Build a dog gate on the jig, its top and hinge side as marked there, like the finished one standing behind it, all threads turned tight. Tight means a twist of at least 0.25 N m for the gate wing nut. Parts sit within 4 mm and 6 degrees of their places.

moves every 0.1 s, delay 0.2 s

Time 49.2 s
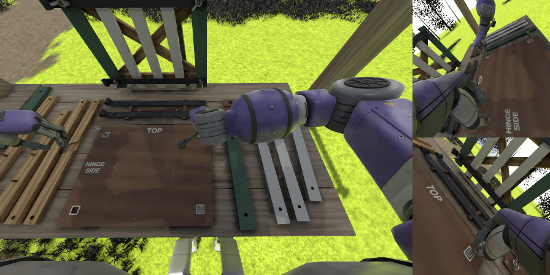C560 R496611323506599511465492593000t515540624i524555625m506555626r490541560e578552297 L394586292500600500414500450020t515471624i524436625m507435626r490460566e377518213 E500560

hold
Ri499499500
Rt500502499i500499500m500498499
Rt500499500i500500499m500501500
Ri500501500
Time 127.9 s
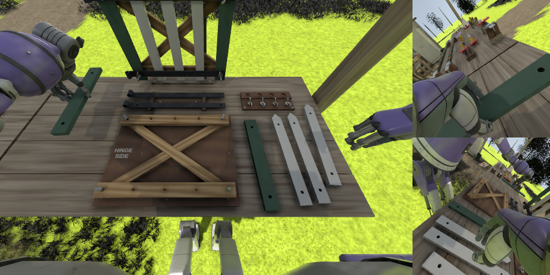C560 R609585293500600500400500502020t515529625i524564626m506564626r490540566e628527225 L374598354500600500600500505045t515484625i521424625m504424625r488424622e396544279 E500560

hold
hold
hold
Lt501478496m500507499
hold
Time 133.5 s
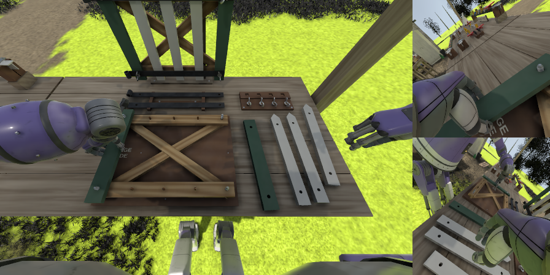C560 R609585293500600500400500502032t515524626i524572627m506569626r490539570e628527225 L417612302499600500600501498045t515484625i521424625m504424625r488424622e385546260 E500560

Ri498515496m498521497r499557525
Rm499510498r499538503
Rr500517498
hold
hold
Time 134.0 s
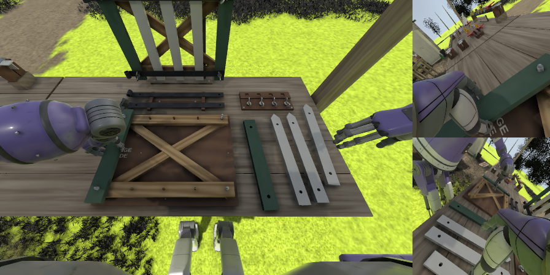C560 R609585293500600500400500502096t515488623i521602625m504606625r488604622e628527225 L417612302499600500600501498045t515484625i521424625m504424625r488424622e385546260 E500560

hold
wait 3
R490505503t500508501i500499500m500497500r500497500 Lt499486498i500508499m500504499r500502500
R479510508500499500500t500513501i500493500m500491500r500492500 Lt500496500i500502500m500501500r500501500
R466516513500498500500t500515501i500491500m500488500r500489500 Lt500501500i500499500m500499500r500499500
R457521516500497500500t500513500i500493499m500488500r500489500 L500498500t500501500i500499500m500499500r500498500
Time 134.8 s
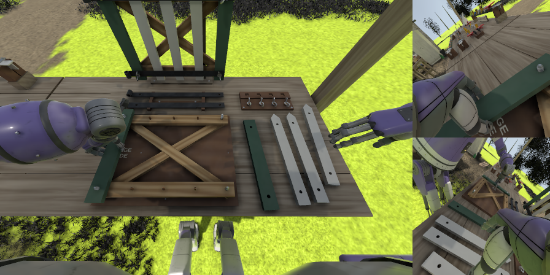C560 R605587295500600500400500502090t515496624i521598626m504602625r488602622e628527227 L417612302499600500600501498046t515485625i521424626m504424626r488424622e385546260 E500560

R452526517500497500500t500513500i500492499m500488500r500489500 L500488500t500501500i500498500m500498500r500498500
R453529517t500507500i500490500m500488500r500489500 L500476500500501500500t500502500i500498500m500497500r500497500
R464534513500499501500i500495500m500493500r500493500 L498464500500507500500t500504500i500496500m500495500r500495500
R479539508501499501500t500507500i500499500m500501500r500495500 L495460500500514500500t500502500m500497500
R491539503t500501500i500499500m500498500r500498500 L492470501500522500500
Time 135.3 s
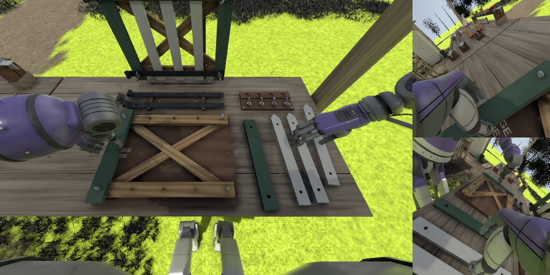C560 R583601303501600499400501498057t515511624i521584626m504583625r488585622e627529242 L417603302499600501600501494053t515488625i521421626m504420626r488420622e383542258 E500560

R498534500t500501500i500496500m500496500r500496500 L491485502499528500500
R500526500 L488494506499531500500t500499500
R500518500t500501500i501500500m499500500 L486496509500531500500
R500510500t500507500i500498500m500499500 L485496508500532499500
Rt500501500i500499500 L487496504500532499500
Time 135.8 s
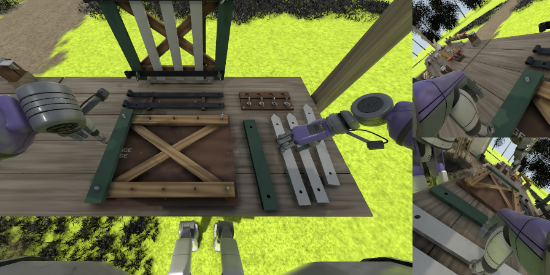C560 R580617304500600500400500497052t515514624i521581626m504581625r488580622e625533248 L411594305499600500585501448055t515488625i521419626m504418626r488418622e377532243 E500560

Rt500498500i500498500 L489496499501531500500
L491496495501531500500e499481456
L494496492500531499500e502481458
L496496491500531499500e504482462
L494497493499531499500
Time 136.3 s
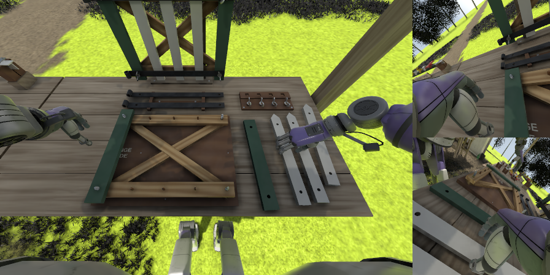C560 R580618303500600500400500497050t515514624i521580626m504580625r488580622e625533248 L406591304500600501544501410055t515488625i521419626m504418626r488418622e376522221 E500560

L492497497499531499500
L490496500500531500500
L490496500501530500500
L490496500500529500500e501492498
L491496501500529500500e499501501
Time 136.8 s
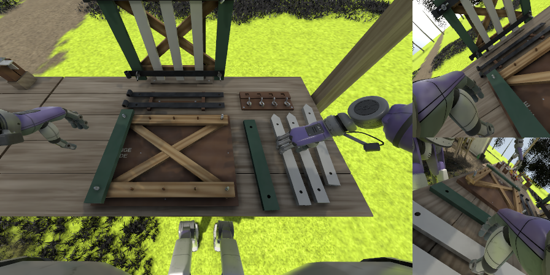C560 R580618304500600500400500497051t515514624i521580626m504580625r488580622e625533248 L402589302500600500489500401055t515488625i521419626m504418626r488418622e378513212 E500560

L491496501500530500500
L492497500500531500500
L492495500500531500500
L492495500500531499500
L493496500500526500500
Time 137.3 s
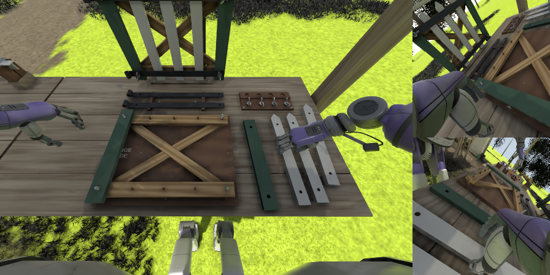C560 R580618304500600500400500497051t515514624i521580626m504580625r488580622e625533248 L397587302500600500436500423055t515488625i521419626m504418626r488418622e377517215 E500560

L494497501500522500500
L495498500500517500500
L496499500500513500500
L498500500500507501500
L499500500500503500500
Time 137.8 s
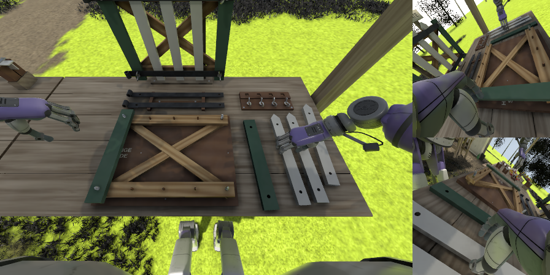C560 R580618304500600500400500497051t515514624i521580626m504580625r488580622e625533248 L394586302500600500415500448055t515488625i521419626m504418626r488418622e376521222 E500560

hold
L500500500
hold
R500506500
R501512500499499500500
R501515500
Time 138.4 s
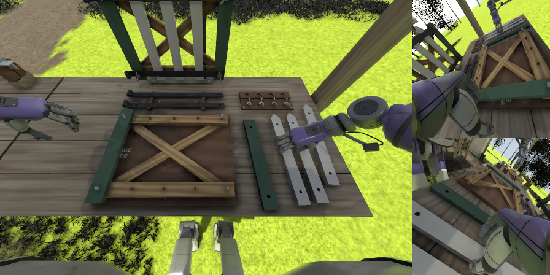C560 R580618304500600500400500497051t515514624i521580626m504580625r488580622e625533249 L394586303500600500413501450055t515488625i521419626m504418626r488418622e375521222 E500560

R500514500e498502507
R500509500e499499505
R500503500
hold
hold
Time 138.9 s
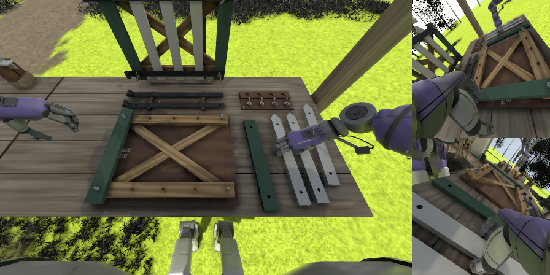C560 R580624303500600499400500496051t515514624i521580626m504580625r488580622e624534252 L394585302500600500413500450055t515488625i521419626m504418626r488418622e375521222 E500560

Rt500501500i500499500m500499500r500499500
Rt500507500i500493500m500493500r500493500
Rt500508500i500492500m500492500r500492500
Rt501509499i500495499m500497499
Rt500499500i500497500m500498500
Rt500504499i500496499m500498499r500497500
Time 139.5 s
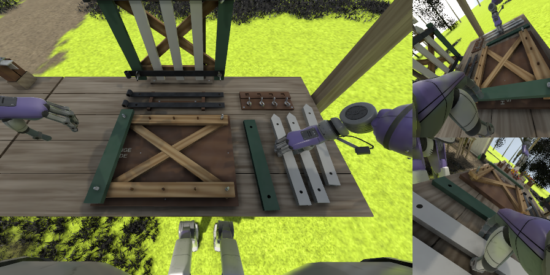C560 R580624303500600499400500496038t515520624i521573626m504573625r488573622e624534252 L394585302500600500413500450055t515488625i521419626m504418626r488418622e375521222 E500560

Rt501516497i500489498m500494499r500497499
Rt502529492i499485496m500492498r500496499
Rt503531491i499484496m500492498r500495499
R500500500t502531490i499482495m500491497
Rm500490497
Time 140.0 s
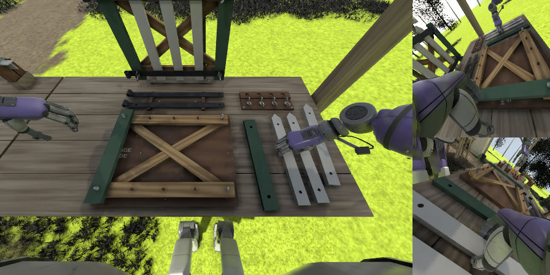C560 R580624303500600499400500496034t515522624i521571625m504572625r488571622e624534252 L394585302500600500413500450055t515488625i521419626m504418626r488418622e375521222 E500560

Rt502529491
Rt502528491i500483496m501491498
Rt501527492i500484496m501492498
Rt501526492
R500492500t500524493i500485497
R500479500t500523494i500486497m500493498r500496499
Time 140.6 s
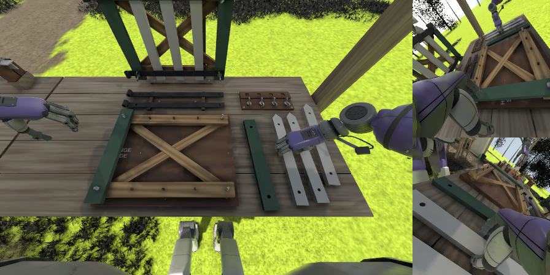C560 R580624303500600499400500496034t516522624i521571625m504571625r488571622e624534252 L394585302500600500413500450055t515488625i521419626m504418626r488418622e375521222 E500560

R500463500t500522494
R499450500t500521494i499487497
R486449500t499521495i499488497m500494498r500497499
R467457500t499520495
R449473501t499521494i500487497
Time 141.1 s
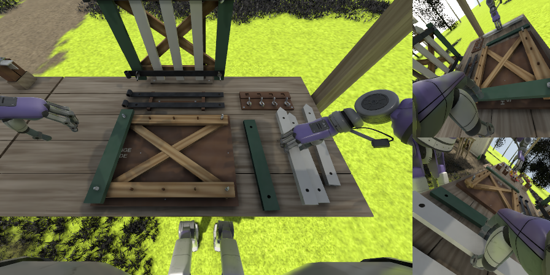C560 R580607303500600500400500497035t516522624i521571625m504571625r487571622e626530245 L394585302500600500413500450055t515488625i521419626m504418626r488418622e375521222 E500560

R438489501
R433499501t500524494i500487497m500493498e489500537
R432501500t501525493i500486496e484498544
R433501501t501526493
R432501500
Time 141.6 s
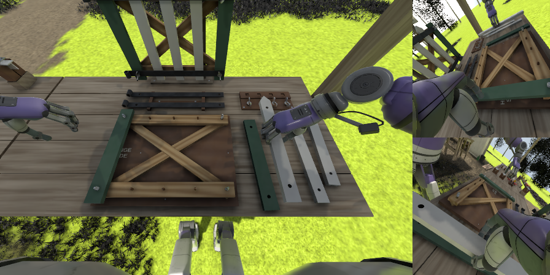C560 R551598304501600499400501496035t515521624i521571625m504571625r487571622e622529259 L394585302500600500413500450055t515488625i521419626m504418626r488418622e375521222 E500560

R432500500
R434501500e462501550
R433501500e455500550
R435501501e452501545
R443505501e454505536
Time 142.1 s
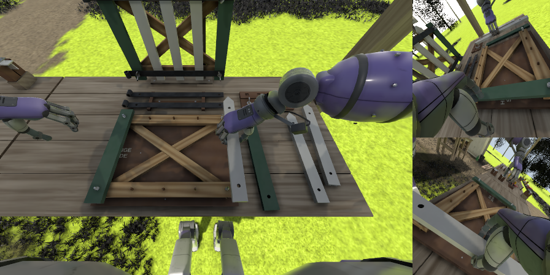C560 R516599303501600499400501496034t515521624i521571625m504571625r487571622e604530285 L394585302500600500413500450055t515488625i521419626m504418626r488418622e375521222 E500560

R455511501e461509526
R472515501t500525493i499486497
R487517501
R496513501
hold
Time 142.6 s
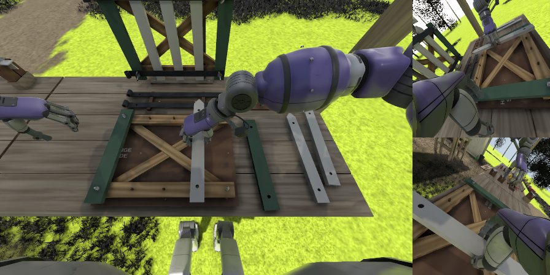C560 R493604304501600499400500496034t515521624i521571625m504571625r487571622e586534297 L394585302500600500413500450055t515488625i521419626m504418626r488418622e376521222 E500560

Rt500524494i500487497m501493498
hold
hold
Rt500523494
Rt500522494i500488497
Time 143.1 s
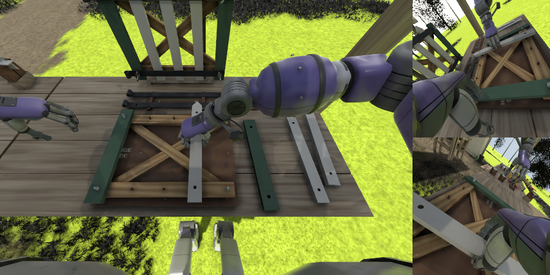C560 R492606304500600500400500496035t514521624i521571625m504571625r487571622e586535297 L394585302500600500413500450055t515488625i521419626m504418626r488418622e375521222 E500560

hold
Rm500494498
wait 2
R500501500
R500504500499501500500
R501506500498502500500
R501506500
R500505500
R499505500
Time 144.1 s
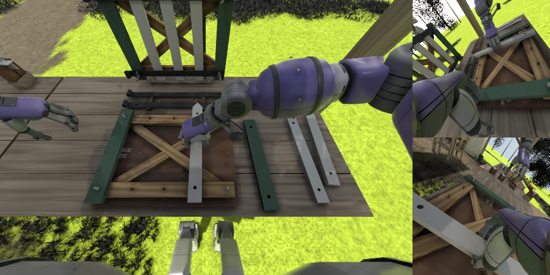C560 R493608304500600498400500498035t514521624i521571625m504571625r487571622e586536297 L394585302500600500413500450055t515488625i521419626m504418626r488418622e375521222 E500560

R500505500
R500506500
R500506500
R500504500
hold
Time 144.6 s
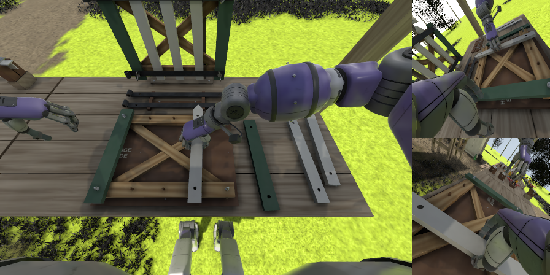C560 R492611304500600498400500498035t514521624i521571625m504571625r487571622e585538297 L394585302500600500413500450055t515488625i521419626m504418626r488418622e375521222 E500560

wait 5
Rt500514497i500492498m500496499r501498500
Rt500502500i500499500m500499500r500499500
Rt500499500i500501500m500501500r500501500
Rt500499500i500502500m500502500r500502500
Rt500499500i500502500m500502500r500503500
Rt500498500i500502500m500503500r500503500
Rt500493500i500507500m500507500r500507500
Rt500490500i500511500m500511500r500511500
